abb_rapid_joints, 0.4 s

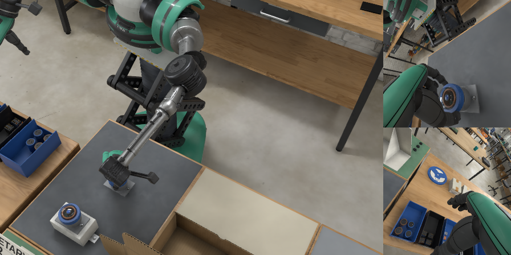R joints 117 11 -67 73 -113 102 -124, 560 15 1218, 0 0 -100, 100 0 0, 96, tips 15 -12 123, 21 106 124, 4 106 125, -13 107 122, -28 104 102. L joints -64 135 49 52 149 -100 -152, 530 355 928, 16 -21 -96, 82 58 1, 37, tips 16 -11 124, 15 -82 125, 6 -45 63, -10 -42 56, -22 -42 51. Torso joints 223. Base. Camera 914 952 2017, -48 -39 -78, -63 78 0
T_ROB_R: MoveAbsJ [117.4,11.2,-67.2,72.8,-113.1,102.0,-124.5], vmax, fine, tool0;
T_ROB_R: g_MoveTo 96.0;
T_ROB_R: Set_thumb [15.0,-12.0,123.1];
T_ROB_R: Set_index [21.1,105.6,124.2];
T_ROB_R: Set_middle [3.9,106.3,125.3];
T_ROB_R: Set_ring [-12.5,106.7,121.6];
T_ROB_R: Set_little [-28.1,104.3,102.2];
T_ROB_L: MoveAbsJ [-64.1,135.1,48.7,51.7,149.1,-100.1,-152.3], vmax, fine, tool0;
T_ROB_L: g_MoveTo 36.8;
T_ROB_L: Set_thumb [15.5,-11.3,124.3];
T_ROB_L: Set_index [15.3,-81.8,125.5];
T_ROB_L: Set_middle [6.0,-44.5,62.6];
T_ROB_L: Set_ring [-9.8,-41.8,56.4];
T_ROB_L: Set_little [-21.8,-41.7,51.3];
Set_torso [223.1];
Set_base [0.0,0.0,0.0];

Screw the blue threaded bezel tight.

T_ROB_L: MoveAbsJ [-57.0,128.2,44.0,63.5,152.8,-82.2,-111.8], vmax, fine, tool0;
T_ROB_L: g_MoveTo 42.2;
T_ROB_L: Set_thumb [16.2,-7.7,124.3];
T_ROB_L: Set_index [15.3,-86.2,125.4];
T_ROB_L: Set_middle [6.0,-44.0,63.2];
T_ROB_L: Set_ring [-9.9,-41.3,56.1];
T_ROB_L: Set_little [-21.3,-41.2,51.6];
Set_base [0.1,0.0,0.0];
